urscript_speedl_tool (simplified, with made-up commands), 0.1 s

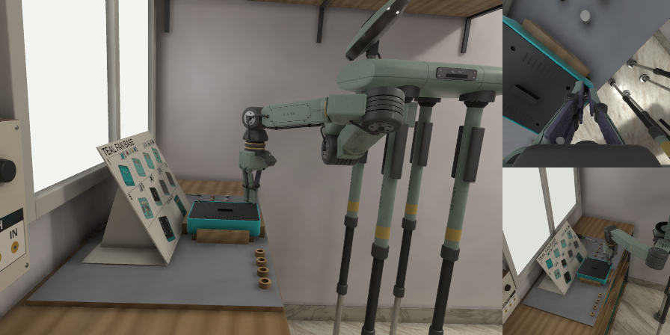R 19 287 1026, 0 100 0, 74 0 67, 7. Base. Camera 1144, 1 19 98, 100 -6 0

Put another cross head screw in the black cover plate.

speedl(in_tool([-0.001, 0.002, 0.011, 0.00, 0.00, 0.00]), a=5)
rq_move(255)
set_base([0.000, 0.000, 0.00])
